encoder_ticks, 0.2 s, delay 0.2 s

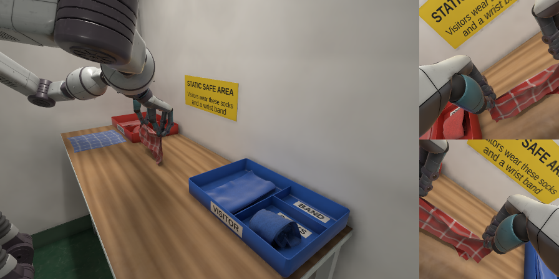R joints 88 44 -106 112 38 -63 83, 644 -105 156, -1 0 -100, 100 6 -1, 0, tips 20 48 154, 29 62 155, 5 59 154. L joints 45 34 -51 112 24 -84 50, 647 86 159, -1 0 -100, -100 7 1, 0, tips 20 -48 154, 30 -62 155, 5 -60 154. Torso joints 570. Base. Camera 262 -967 477, 56 75 -36, 80 -59 1
3054,2549,841,3326,2479,1334,2991,0,20,48,154,29,62,155,5,59,154,2562,2438,1471,3317,2326,1096,2619,0,20,-48,154,30,-62,155,5,-60,154,570,0,0,2048

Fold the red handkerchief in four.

3045,2529,834,3274,2477,1367,2982,0,25,81,139,28,39,145,7,50,149,2565,2423,1467,3265,2320,1133,2604,0,25,-83,139,28,-40,144,7,-51,149,570,0,0,2048
